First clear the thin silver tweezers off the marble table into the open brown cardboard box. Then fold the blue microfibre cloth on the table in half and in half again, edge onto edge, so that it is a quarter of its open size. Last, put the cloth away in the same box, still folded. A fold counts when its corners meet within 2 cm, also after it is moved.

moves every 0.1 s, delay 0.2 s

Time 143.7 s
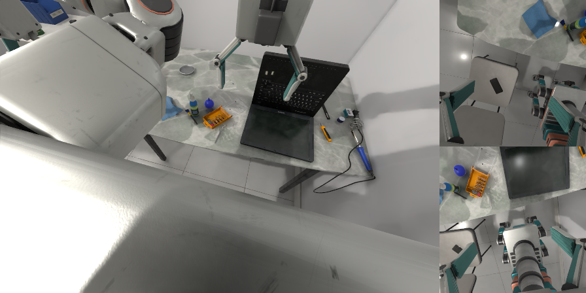C560 R521557322500600500596500472144e600503293 L392564342500600500596500472144e470530336

hold
L499500500
L497499500500500501500
L492499499500500503500
L485497498501499506500
L478496497501499509500
L472493497501499512500
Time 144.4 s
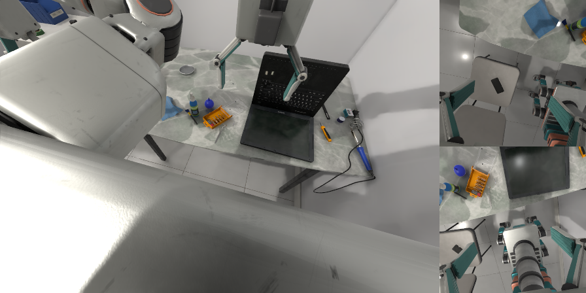C560 R521557322500600500596500472144e600503293 L390563342498600500596502472144e469531337

L467490496500499516500
L463487496500500519500
L459482495500500522500
L458477496499502525500
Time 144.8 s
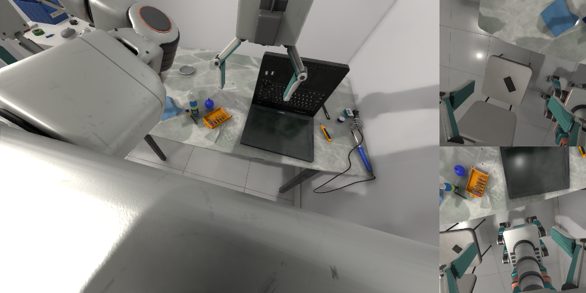C560 R521557322500600500596500472144e600503293 L382561341486599501595514473144e465537338

L457470496498503528500
L460464499496505531500e467552498
L464458502495507534500e463555495
L471454508493509536500e460557490
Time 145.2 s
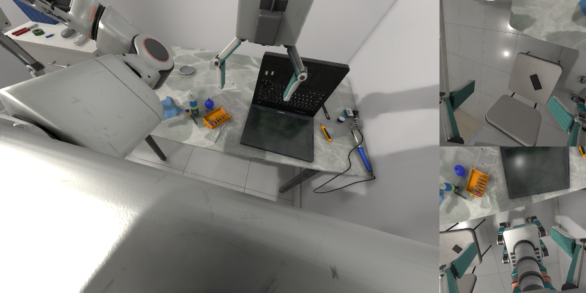C560 R521557322500600500596500472144e600503293 L366552339455589501585543471144e457551340

L480450514490511538500e459557486
L491448521488514539500e457556481
L504450529485517540500e455556476
L517455538483519541500e453554471
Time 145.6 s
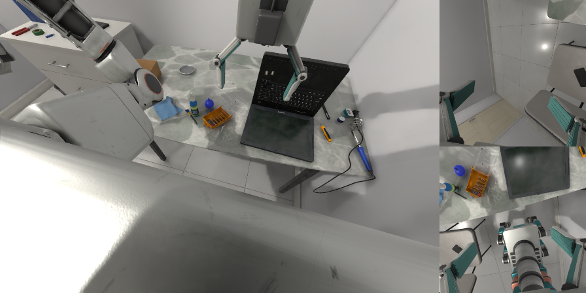C560 R521557322500600500596500472144e600503293 L357536342422563501557571458144e444569337

L531464547480521541500e451551466
L543477554478523540500e450547462
L555492558476525538500e449542459
L563510559474527536500e448537457
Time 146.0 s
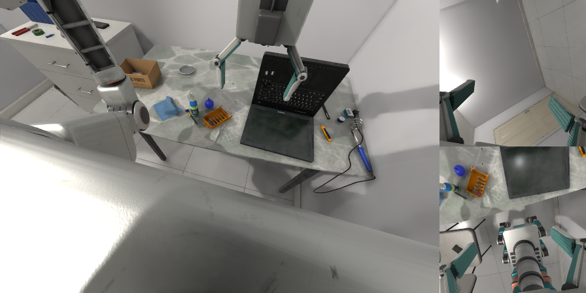C560 R521557322500600500596500472144e600503293 L363521355403521512509576435144e429587329

L568530559472528533500e447531455
L569550555470529530500e445524454
L565569548469528526500e443515455
L558585537467527521500e442507456
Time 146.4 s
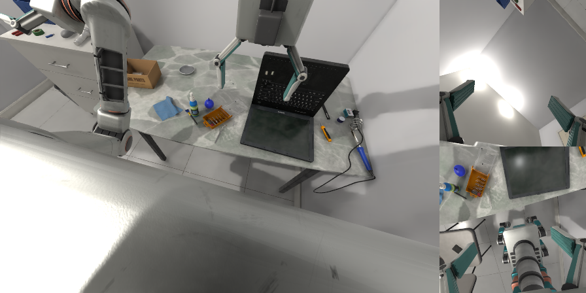C560 R521557322500600500596500472144e600503293 L384525375409489540459546421144e412600315

L547595525466524516500e444499460
L535598512466521512500e448492465
L523595501468517509500e452488470
L513587492470513507500e458485475
